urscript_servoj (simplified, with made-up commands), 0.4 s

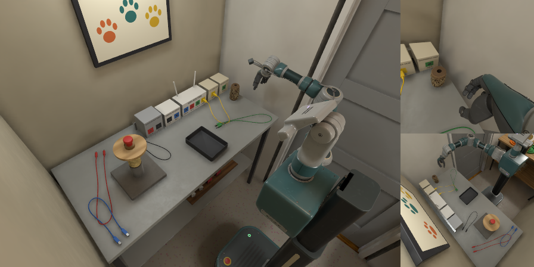R joints 114 74 -107 80 -110 77 -109, 571 -532 179, 11 17 -98, 49 -87 -10, 25, tips 15 27 124, 24 67 125, 6 67 125, -10 40 66, -21 39 60. Torso joints 612. Base. Camera -5 519 961, 48 -49 -73, -70 -72 2
servoj([1.9971, 1.2849, -1.8639, 1.3878, -1.9234, 1.3382, -1.9036])
rq_move(189)
set_thumb([0.015, 0.027, 0.124])
set_index([0.024, 0.067, 0.125])
set_middle([0.006, 0.067, 0.125])
set_ring([-0.010, 0.040, 0.066])
set_little([-0.021, 0.039, 0.060])
set_torso([0.612])
set_base([0.000, 0.000, 0.0000])

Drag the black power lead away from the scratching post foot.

servoj([1.9967, 1.2834, -1.8640, 1.3861, -1.9229, 1.3380, -1.9043])
rq_move(175)
set_thumb([0.015, 0.019, 0.125])
set_index([0.023, 0.076, 0.127])
set_middle([0.006, 0.059, 0.119])
set_base([0.000, 0.000, 0.0002])
